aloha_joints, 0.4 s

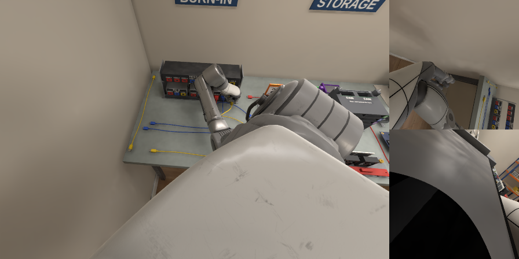R joints 15 11 35 79 -37 -106 102, 373 -634 52, 0 -4 -100, -78 -63 3, 0, tips 19 49 131, 16 74 136, 7 47 71, -11 45 63. L joints -34 56 -51 109 27 28 119, 206 227 51, 33 -93 15, -67 -11 74, 104, tips 9 10 133, 25 -112 135, 6 -113 135, -11 -113 131. Torso joints 911. Base. Head -47 59. Camera 99 -50 751, 36 -38 -85, -73 -69 0
[-0.591, 0.970, -0.886, 1.901, 0.473, 0.488, 2.073, 1.00, 0.009, 0.010, 0.133, 0.025, -0.112, 0.135, 0.006, -0.113, 0.135, -0.011, -0.113, 0.131, 0.256, 0.201, 0.612, 1.378, -0.642, -1.851, 1.774, 0.00, 0.019, 0.049, 0.131, 0.016, 0.074, 0.136, 0.007, 0.047, 0.071, -0.011, 0.045, 0.063, 0.911, 0.000, 0.000, 0.000, -0.814, 1.022]

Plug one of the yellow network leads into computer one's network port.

[-0.592, 0.970, -0.886, 1.901, 0.473, 0.488, 2.073, 1.00, 0.009, 0.010, 0.133, 0.025, -0.112, 0.135, 0.006, -0.113, 0.135, -0.011, -0.113, 0.131, 0.271, 0.217, 0.615, 1.347, -0.636, -1.843, 1.778, 0.00, 0.020, 0.062, 0.125, 0.018, 0.058, 0.131, 0.007, 0.048, 0.068, -0.011, 0.046, 0.061, 0.911, 0.000, 0.000, 0.000, -0.814, 1.022]
